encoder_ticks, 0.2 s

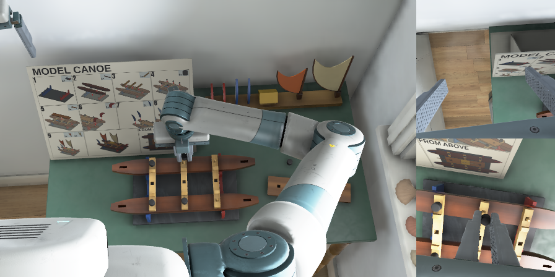R joints 46 38 -75 110 54 -89 73, 490 -174 128, 0 0 -100, -9 -100 0, 15. L joints 74 30 -67 78 73 -101 44, 712 218 359, 0 0 -100, 0 -100 0, 128. Torso joints 901. Base. Camera -23 -158 1362, 41 -6 -91, -15 -99 0
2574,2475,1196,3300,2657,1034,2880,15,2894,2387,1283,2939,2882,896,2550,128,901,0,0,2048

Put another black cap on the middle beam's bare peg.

2576,2468,1196,3294,2655,1035,2880,0,2894,2387,1283,2940,2882,895,2551,128,901,0,0,2048
